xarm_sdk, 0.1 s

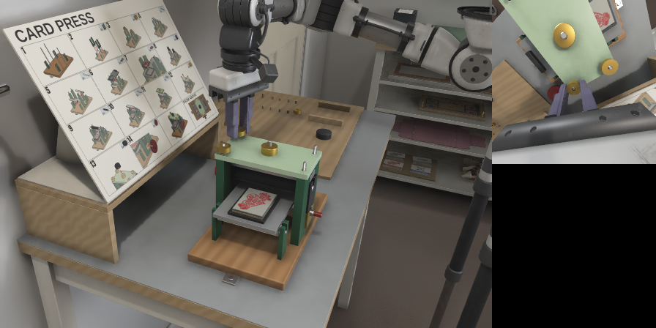R 650 353 186, 0 -1 -100, 36 93 -1, 23. Base. Camera 357 1095 550, 30 -82 -48, -93 -37 4
arm.set_servo_cartesian([650.0, 353.5, 185.9, -179.6, 0.0, 158.9])
arm.set_gripper_position(180)
base.move(0.0, 0.0, 0.0)

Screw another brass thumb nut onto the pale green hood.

arm.set_servo_cartesian([650.1, 353.3, 185.1, -179.6, 0.0, 153.7])
arm.set_gripper_position(90)
base.move(-0.1, -0.1, 0.0)
